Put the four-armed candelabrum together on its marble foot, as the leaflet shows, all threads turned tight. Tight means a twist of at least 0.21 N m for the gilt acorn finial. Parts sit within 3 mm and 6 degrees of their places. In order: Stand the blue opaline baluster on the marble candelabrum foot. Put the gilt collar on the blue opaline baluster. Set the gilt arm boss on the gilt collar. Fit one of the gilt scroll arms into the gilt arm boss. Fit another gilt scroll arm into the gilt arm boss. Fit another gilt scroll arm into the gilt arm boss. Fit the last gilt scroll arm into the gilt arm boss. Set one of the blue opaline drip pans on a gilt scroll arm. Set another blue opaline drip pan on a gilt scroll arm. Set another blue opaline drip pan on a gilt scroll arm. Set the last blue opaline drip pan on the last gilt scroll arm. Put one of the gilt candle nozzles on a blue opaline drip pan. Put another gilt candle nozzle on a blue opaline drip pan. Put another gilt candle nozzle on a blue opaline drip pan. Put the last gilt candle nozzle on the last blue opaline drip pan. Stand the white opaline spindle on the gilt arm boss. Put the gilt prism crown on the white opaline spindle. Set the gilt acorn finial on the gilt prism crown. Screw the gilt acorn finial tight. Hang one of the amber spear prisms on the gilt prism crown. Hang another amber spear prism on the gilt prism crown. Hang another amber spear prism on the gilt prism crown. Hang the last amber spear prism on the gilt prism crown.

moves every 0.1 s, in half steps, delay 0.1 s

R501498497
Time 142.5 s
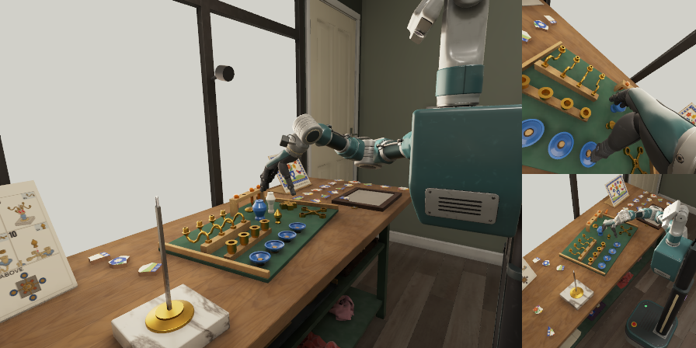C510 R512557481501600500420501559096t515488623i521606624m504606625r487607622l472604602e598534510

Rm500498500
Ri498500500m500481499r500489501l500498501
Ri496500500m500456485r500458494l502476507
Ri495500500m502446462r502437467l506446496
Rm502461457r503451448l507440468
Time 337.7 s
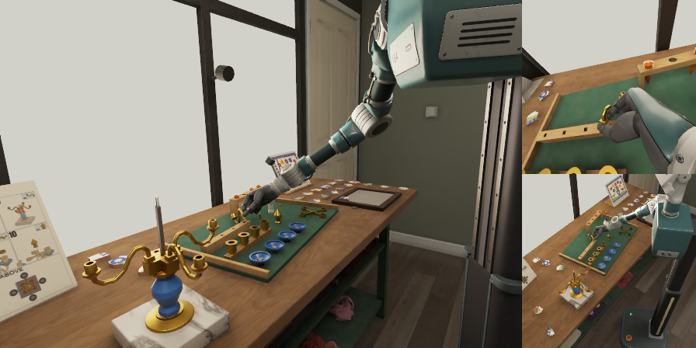C510 R483580493449562440436520575002t524534624i516556626m507545562r490543556l478542551e588498489

R504498498498508492500
Rt495519493
hold
Rt495519493i504479491
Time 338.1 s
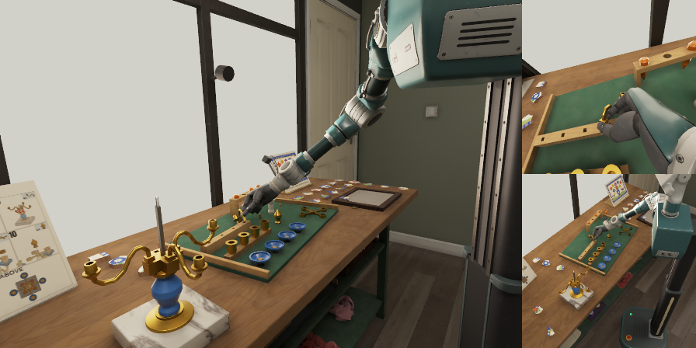C510 R484580493449563442440523577002t522535625i516557626m507545562r490543556l478542551e587494492

R500496500502498499500
R496492502508492498500
R493488508517486498500
R490490512525482496500
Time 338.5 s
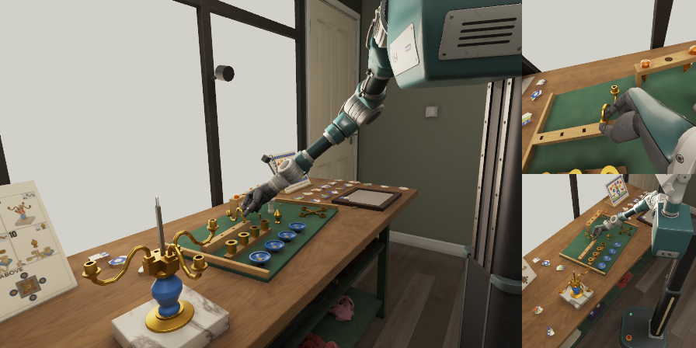C510 R483580494453568443436519575002t517534625i518558626m507545562r490543556l478542551e585492493

R487494514529478494500
R485496515529476494500
R487498514529476494500
R489500513530478493500
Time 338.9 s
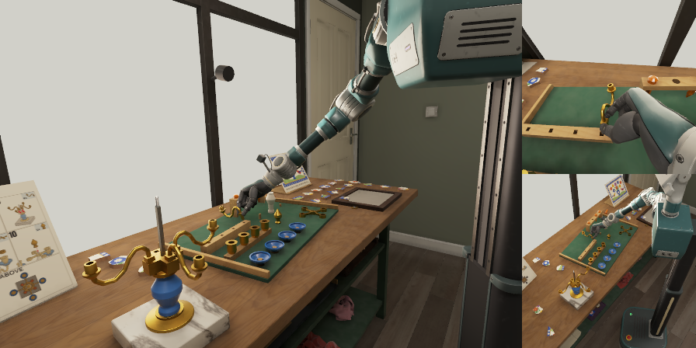C510 R481580499466580451425508565002t516535624i518558626m507545562r490543556l478542551e578487496

R489502510530478493500
R488504511529476496500
R489506510529476494500
R491508509530476493500
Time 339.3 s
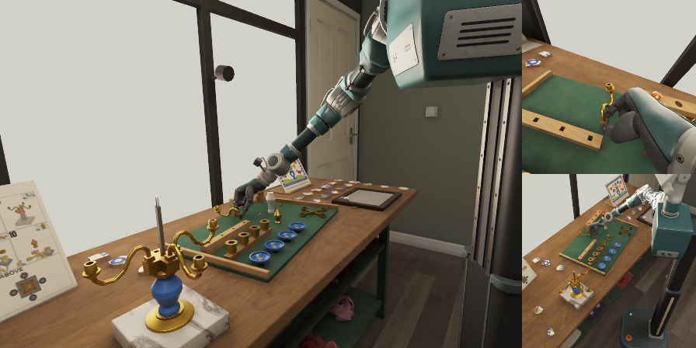C510 R479582502478591465414499552002t515535624i518558626m507545562r490543556l478542551e571484497

R489504510531476495500
R490506507529476494500
R490504507529478494500
R492502506529478494500e454476499
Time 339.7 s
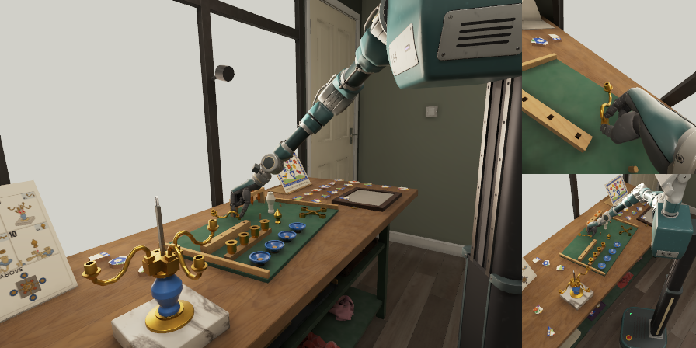C510 R477585507487598482406494535002t514535624i518557626m507545562r490543556l478542551e563481497

R492498506529476496500e450470499
R495500507530476493500e448472496
R497502506530478493500t505519493i502478490e451476492
R497502508529478494500e456482489
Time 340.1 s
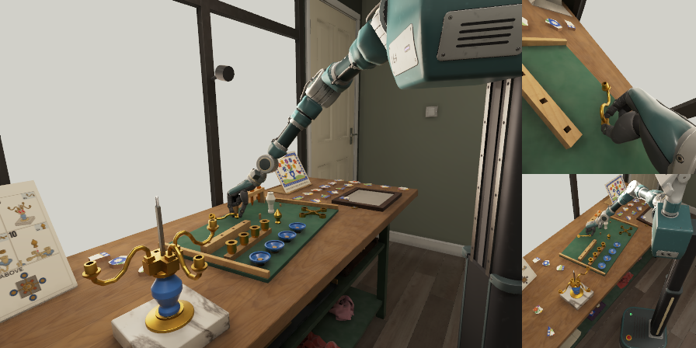C510 R475586510493600502402493516002t514535624i516557626m507545562r490543556l478542551e552474496

R498504505529476494500
R500506500529476494500e466490486
R503506496530476493500e471496488
R504506491530476493500
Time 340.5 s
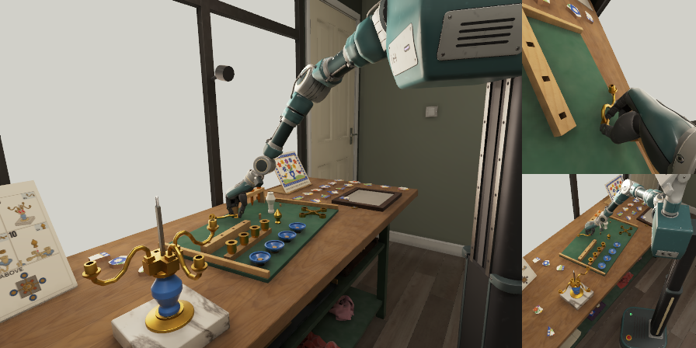C510 R475587513496597522400496497002t516534624i516557626m507545562r490543556l478542551e544471494

R504506486529476496500e476498488
R504508486529476494500e483504489
R507508487529478494500e485506490
R504508486529476494500e485508490
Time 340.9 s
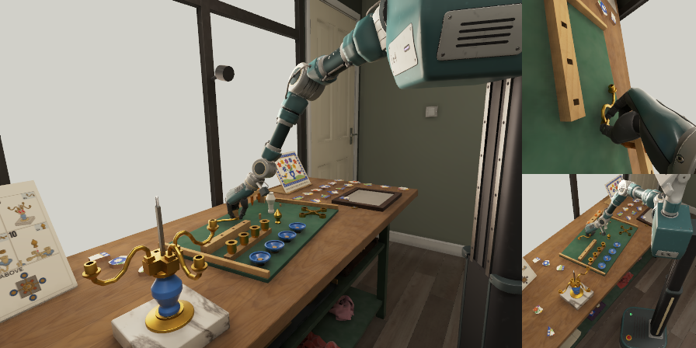C510 R475589512494591541402503479002t516534625i516557626m507545562r490543556l478542551e538470491

R507508487529476494500t502520493i504479491e485510490
R507504492525480496500e492510493
R505502493517486498500e501510497
R504502495508494498500t499520493e502512499
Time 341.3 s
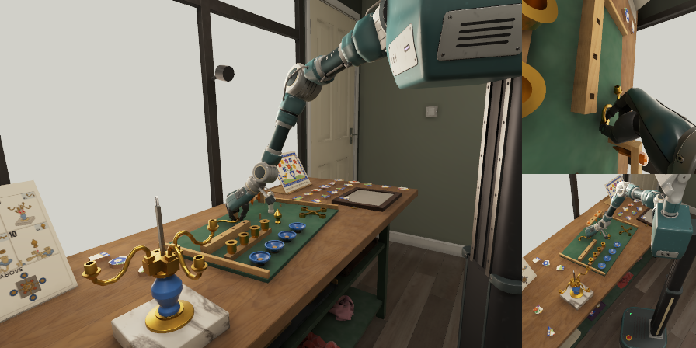C510 R476590511490583555407512466002t518534625i516557626m507545562r490543556l478542551e537471490

R504498498504498498500
hold
R501498497
hold
R501502497t498520493
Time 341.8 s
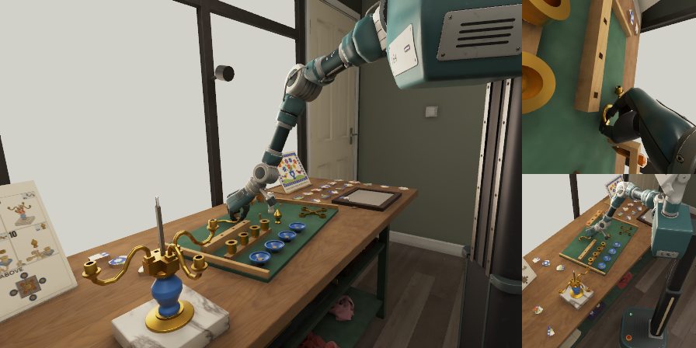C510 R476591511491582556407513466003t518533625i516557626m507545562r490543556l478542551e536471490

R501504497
hold
hold
Rt497521493i504479491
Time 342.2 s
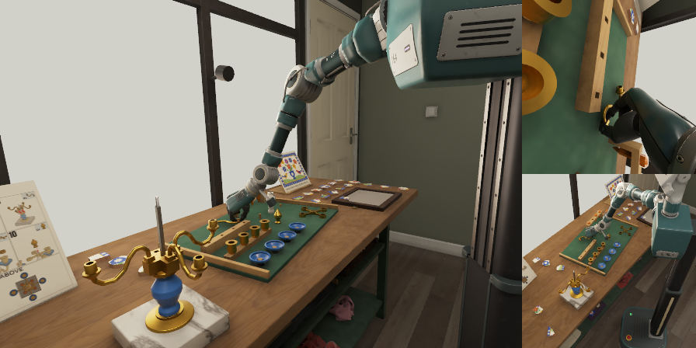C510 R476591511490582556407513466003t517533625i516556625m507545562r490543556l478542551e536472489

hold
Rt497516495i503484494
Rt499506498i501495498
Rt501500500i500501500
Rt501499500i500501500
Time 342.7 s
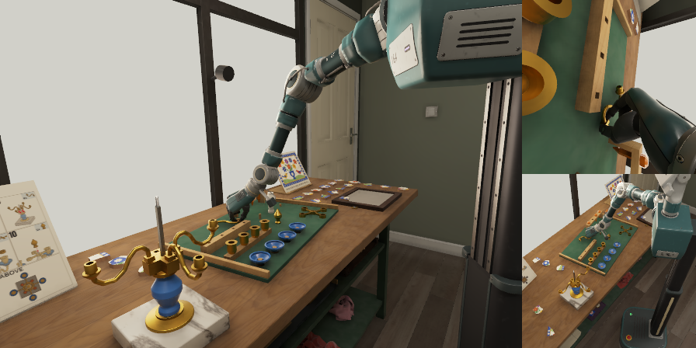C510 R476591511490582556407513466005t517532625i516557625m507545562r490543556l478542551e536472489

Rt500499500i500502500
Rt499498499i499503500
Rt499496499i499508500m500500502r500499502l500499501
Rt498493499i499512500r500497503
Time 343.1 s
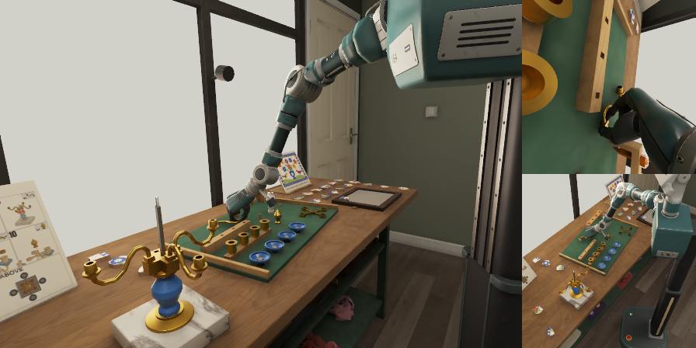C510 R476591511491582556407513466009t517529625i516559625m507545563r490542556l478542551e536472489

Rt498497500i499512500m500499507r500498506l501498505
Ri499510500m500497506l501499503
Rm500499506r500500503l501499506
Rt499501500i500504501m500500505r500500502
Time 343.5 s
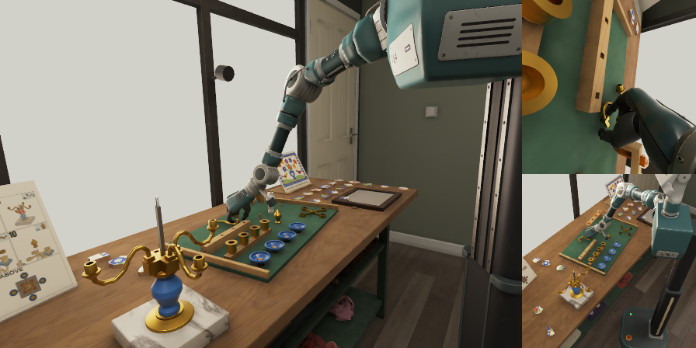C510 R476591511491582556407513466016t516525625i515570625m507543570r490540562l479540556e536472489

Ri500502501r500500502l500499504
Ri500501501r500500502
Rr500500502
R503496496t500498500i500502501r500500502e509506504
R504480486e513490511
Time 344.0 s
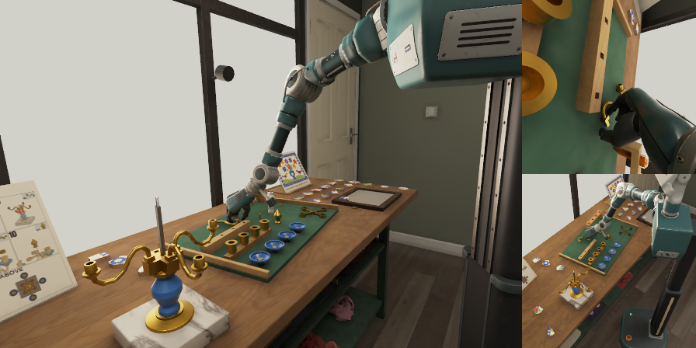C510 R476591511490582556407513466016t515526625i515570625m507543573r490540565l478539560e537472490

R507464478501502502500t500499500e516474517
R506456477499508507500i500498500e522476520
R506462481498514513500e531490520
R500474491496518518500i500497499e532508515
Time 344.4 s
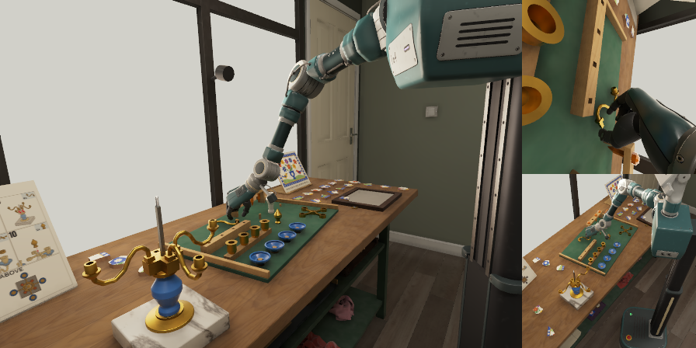C510 R477584507490582556405509469018t515524625i515571626m507543574r490540566l478539560e542467494

R497488499497520520500e530524509
R498502501497518515500e522532502
R502512499499512512500
R502510499501506506500
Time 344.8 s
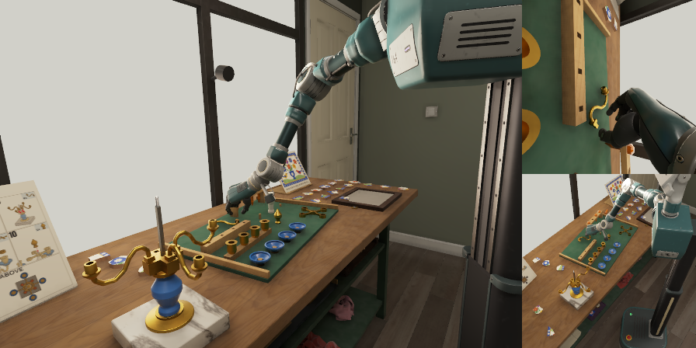C510 R476583507488582556402497482017t515524625i515569625m507543574r490540566l478539560e547472495

hold
hold
R503498496
R501500497t500501500
R501514502i500499500e507522496
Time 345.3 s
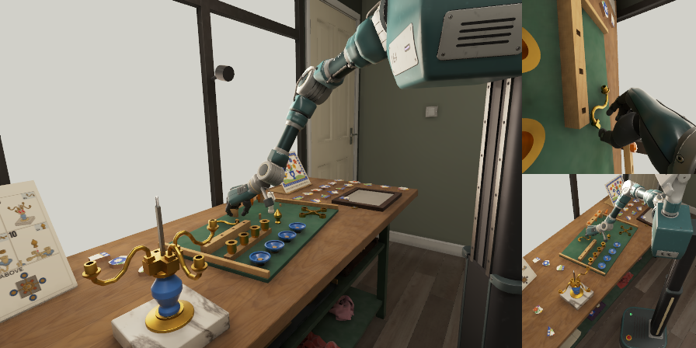C510 R476584507487581557401496484017t515524625i515569625m507543574r490540566l478539560e546473494

R499528507e511536492
R500534509500500500500
R499530507
R499516503
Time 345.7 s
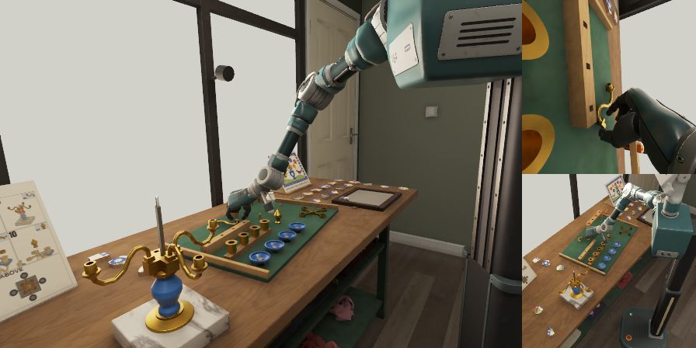C510 R476590509487582556401496484016t515525625i515569625m507543574r490540566l478539560e547480492

R502504499
hold
Rt502500500
Rt502503500i500498500
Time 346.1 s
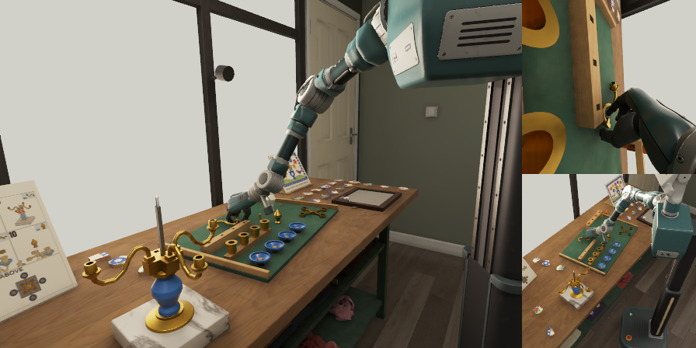C510 R476592509487582556401496484015t514526624i515568625m507543574r490540566l478539560e547481492

Rt502505500i500496500
Ri500496500
Rt501506500i500496500
Ri500496500
Rt502506500i501495500
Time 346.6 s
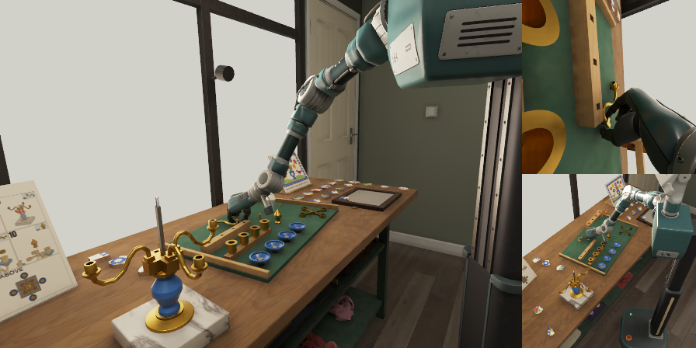C510 R476592509487582557401496484009t513530625i515564625m507543574r490540566l478539560e547481492

Rt502506500i500495500
Rt502506500i500495500
Rt502503499i500499499
Rt503508498i501494498r500500499l501500499
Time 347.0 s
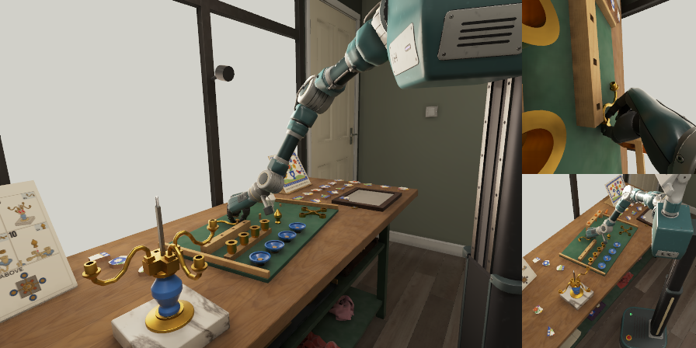C510 R476592509487581557401496484003t513534625i516560626m507544574r490540566l478539560e547481492

Rt503514495i502488495m500500497r500500497l501500497
Rt504517494i503485495
Rm500500497r500500497l501500497
Rt502511497i501490497m500500497r500500497l501501497
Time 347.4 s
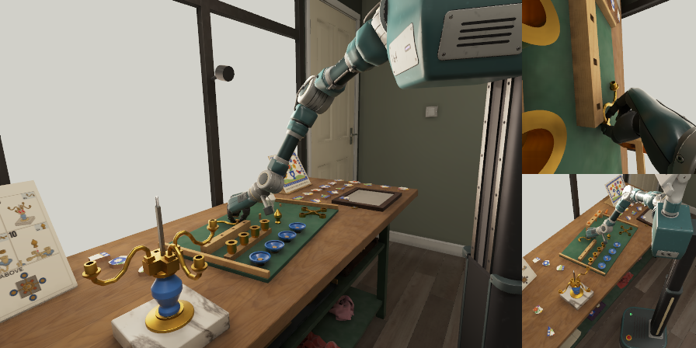C510 R476592509487581557401496484001t514535624i517559625m507544571r490540563l479539557e547481492

Rt502512496i501488496m500500497r500500497
Rt502511497i501489497m500500497r500500497l500500498
Rt502507498i501493498m500500497r500501497l500500498
R501494497m500500497
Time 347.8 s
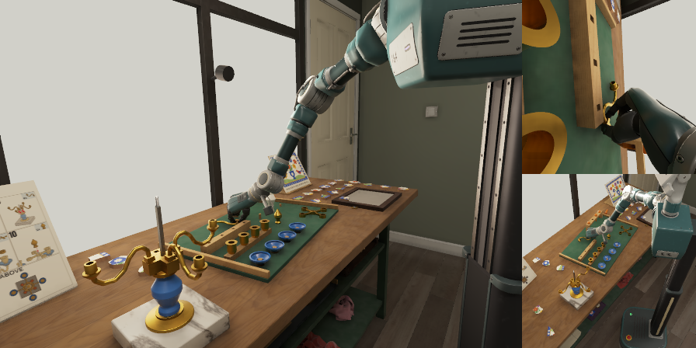C510 R476592509487582556401496484002t513535624i516559625m507544567r490540559l479539553e547481492

R501476497m500500497l500501499
R502458499498502501500m500501498r499502499
R503458501489506497500
R503468496478510496500e500464513
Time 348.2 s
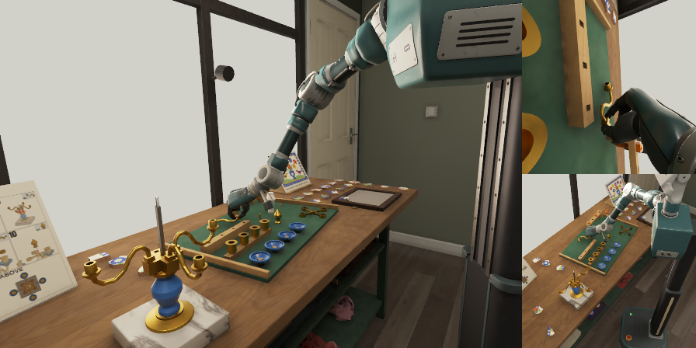C510 R476586509489584554401496486002t513535624i516559625m507545564r490542557l479540552e549475495

R501478493473512496500t502508498l500501500e469452501
R500482496473514496500t503510497i502491497r500501499l500501499e459452495
R498482496473514496500t503511497i502489496m500500499e470462495
R506484495470514495500t503512496i502487495e492474502
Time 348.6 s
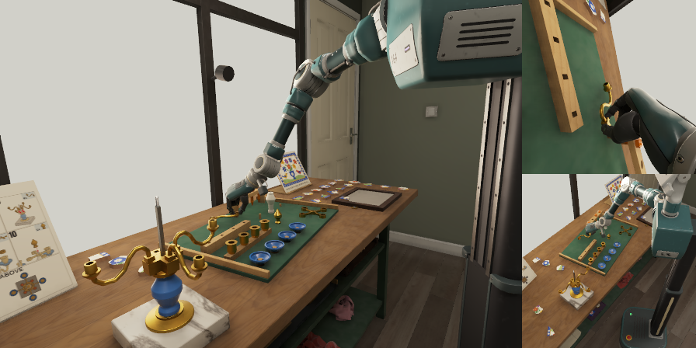C510 R476583508496593536400497496002t513535624i516559625m507545564r490543557l478541552e543466495

R508482494469514496500t503514496i502486495e508482507
R508484494467516497500t503516495i502485494r500500499e519492510
R505486493466516500500e522504511
R506490490466516500500t503515495
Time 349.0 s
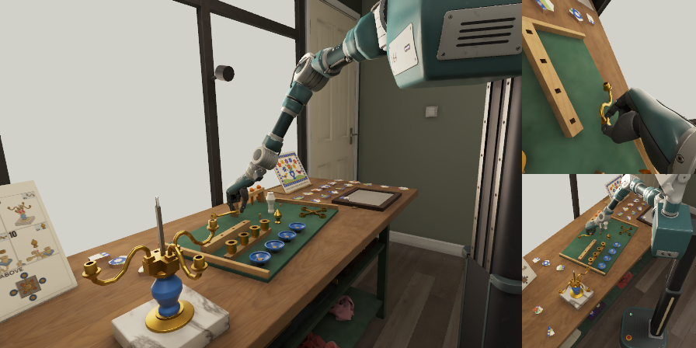C510 R477580506500599513400499509001t513536624i516559625m507545563r490543556l478541551e546462497

R507490492466516500500
R508490489467514502500
R509490491468514503500
R509490491469516505500
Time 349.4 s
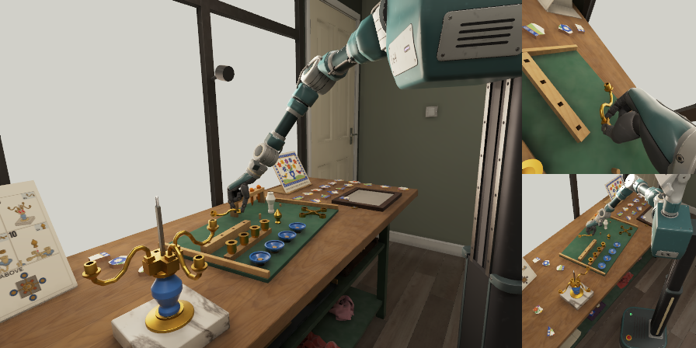C510 R479579503499599488402502520001t513536624i516559625m507545563r490543556l478541551e554466499

R511490490469516505500e553542506
R510492488467516506500
R511494492467516506500
R508492489466516509500
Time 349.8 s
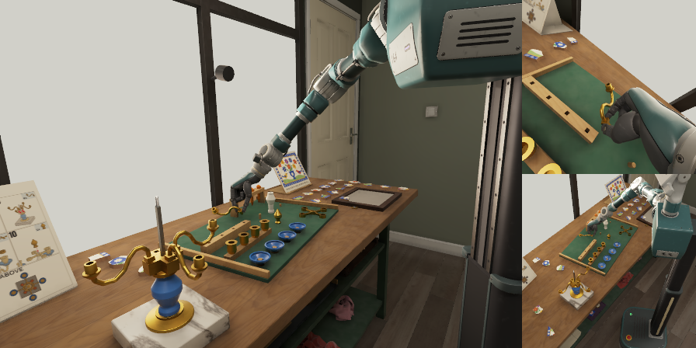C510 R480578501493593465405504531002t513535624i516559625m507545563r490543556l478541551e564474500

R507492487467516510500e541546492
R506494486470516511500e537548489
R509496486470516511500e534546487
R508498485468514512500e531548482
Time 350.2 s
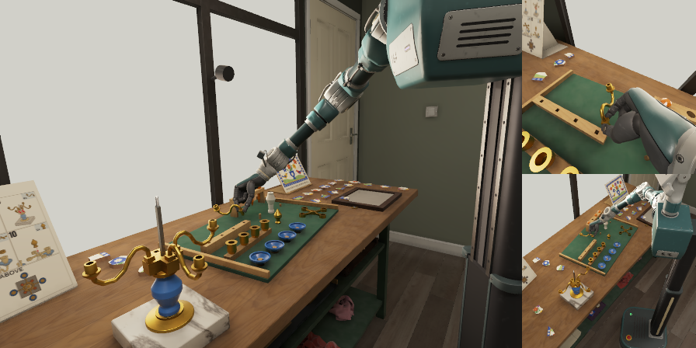C510 R481576497481582446409506541002t514535624i516559625m507545563r490543556l478541551e572482498

R510502485469514514500e531554477
R510504485469516514500e533558472
R510506488473516512500e525556471
R508512489481512510500e515548472
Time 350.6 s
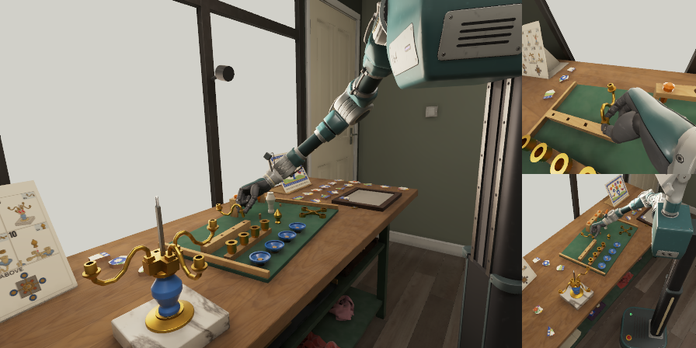C510 R483577494467566432413507549002t514535624i516559625m507545563r490543556l478541551e579493493

R505512493489506508500e506536477
Re500520487
hold
hold
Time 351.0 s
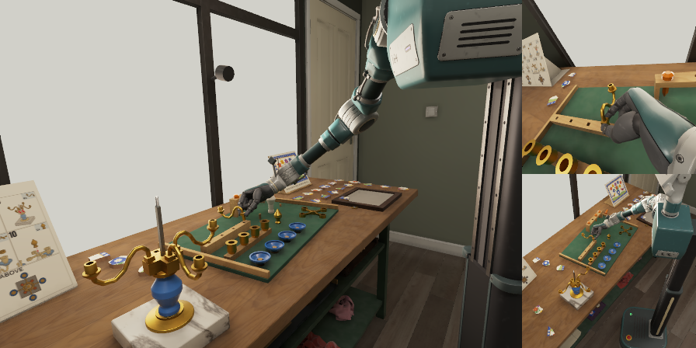C510 R483579493463561430414507551002t514535624i516559625m507545563r490543556l478541551e580498490

hold
R503498496501504506500
R503502496502506512500
R507506496501508515500
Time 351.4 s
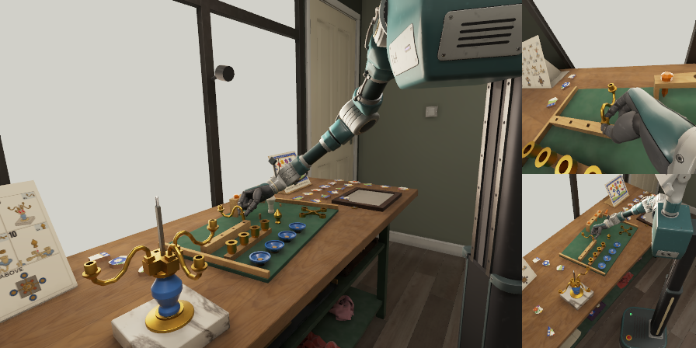C510 R483579493459560431415503553002t514535624i516559625m507545563r490543556l478541551e582500488

R507504496500510518500t501515495
R507504496500508518500
R505502497502506512500e508534469
hold
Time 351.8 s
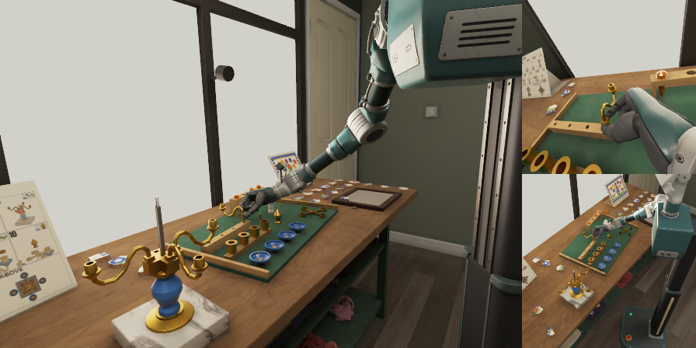C510 R483580493449555434419493558002t514535624i516559625m507545563r490543556l478541551e586508481

hold
R501498497
hold
Rt500515495i503484494
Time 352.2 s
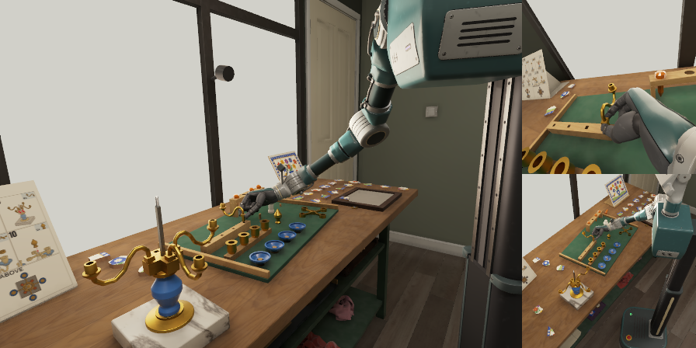C510 R483580493448555434419493558002t514535624i516559625m507545563r490543556l478541551e586508481

R503498496498498501500
hold
hold
R502498499
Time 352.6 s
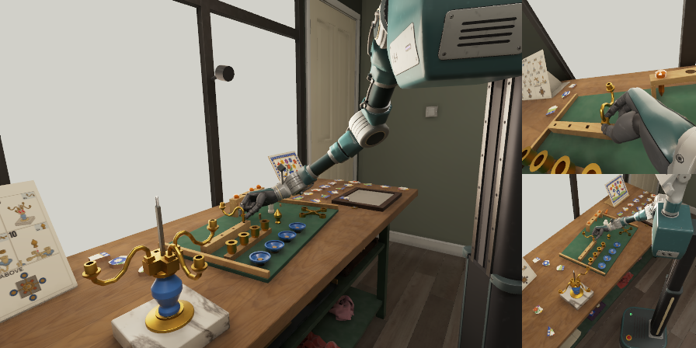C510 R484580493449554433418493557002t513535624i516559625m507545563r490543556l478541551e585508481

hold
hold
R503500501496500500500e492510493
R504502503493500499500e489512492
hold
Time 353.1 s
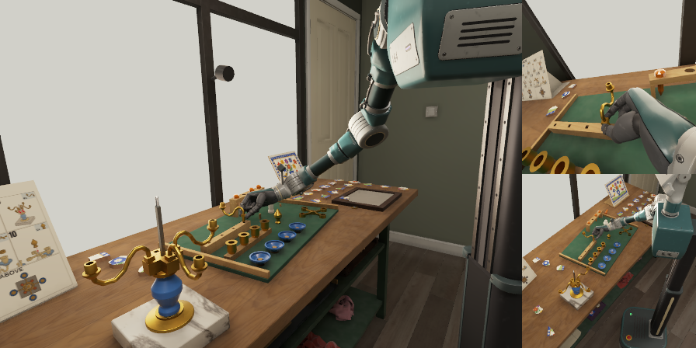C510 R484581494449552432418495557002t513535624i516559625m507545563r490543556l478541551e585510480

hold
R504498498
hold
hold
hold
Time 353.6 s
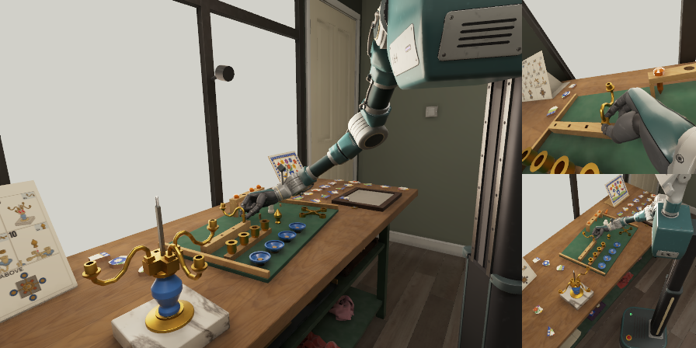C510 R484581494449552432418495557002t513535624i516559625m507545563r490543556l478541551e584510480

R501502497
R501506497
R503508496e491514487
R503510496e492516484
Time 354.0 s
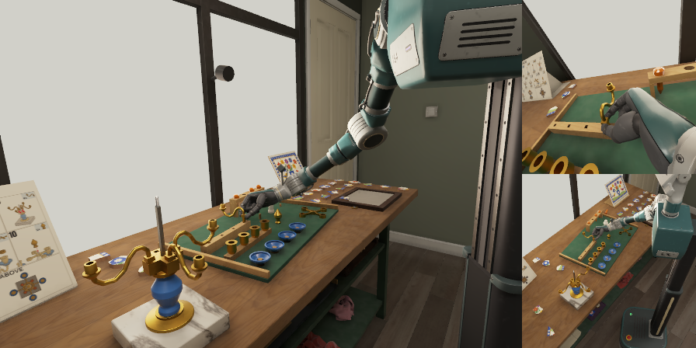C510 R484581494449552432418495557002t514535624i516559625m507545563r490543556l478541551e584511479

R503510496e493510488
Re495506494
R503508496
hold
